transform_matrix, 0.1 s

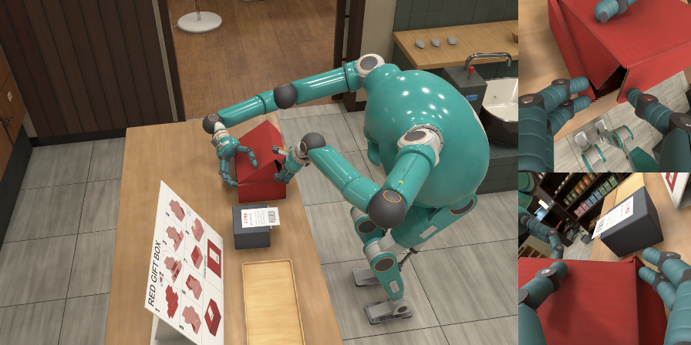R 603 67 108, -34 90 -25, 79 13 -60, 82, tips 0 -51 145, 12 49 147, -12 47 146. L 477 101 132, 29 -53 -79, -43 -81 39, 40, tips 0 33 145, 12 -25 146, -12 -23 146. Base. Camera 680 1357 1218, -8 -75 -65, -99 13 -4
right matrix: 0.512 0.787 -0.344 0.603 0.408 0.130 0.904 0.067 0.756 -0.603 -0.255 0.108; gripper: 0.082; thumb: 0.000 -0.051 0.145; index: 0.012 0.049 0.147; middle: -0.012 0.047 0.146
left matrix: 0.854 -0.431 0.291 0.477 -0.229 -0.814 -0.534 0.101 0.467 0.390 -0.794 0.132; gripper: 0.040; thumb: 0.000 0.033 0.145; index: 0.012 -0.025 0.146; middle: -0.012 -0.023 0.146
base: 0.000 0.000 0.000

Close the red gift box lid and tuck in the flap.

right matrix: 0.519 0.784 -0.340 0.601 0.403 0.126 0.906 0.067 0.754 -0.608 -0.251 0.109; gripper: 0.079; thumb: 0.000 -0.050 0.145; index: 0.012 0.050 0.147; middle: -0.012 0.041 0.146
left matrix: 0.864 -0.409 0.294 0.491 -0.215 -0.828 -0.518 0.103 0.455 0.385 -0.803 0.122; gripper: 0.053; thumb: 0.000 0.042 0.145; index: 0.012 -0.030 0.146; middle: -0.012 -0.030 0.146
